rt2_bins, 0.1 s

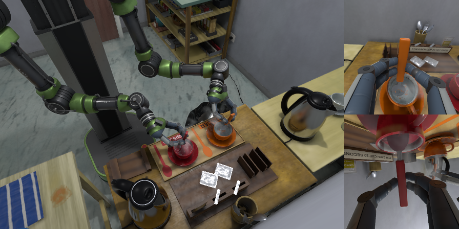R 549 196 143, 72 61 -34, -65 76 -1, 11, tips 0 -14 145, 12 15 146, -12 14 147. L 575 415 146, 92 -16 -36, -18 -98 -1, 11, tips 0 14 146, 12 -14 146, -12 -14 146. Base. Camera 895 -51 865, -52 30 -80, 53 85 -3

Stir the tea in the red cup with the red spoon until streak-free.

0 130 133 128 128 128 128 255 128 128 128 128 128 128 128 128 128 129 123 128 128 128 128 255 128 128 128 128 128 128 128 128 128 128 128 128
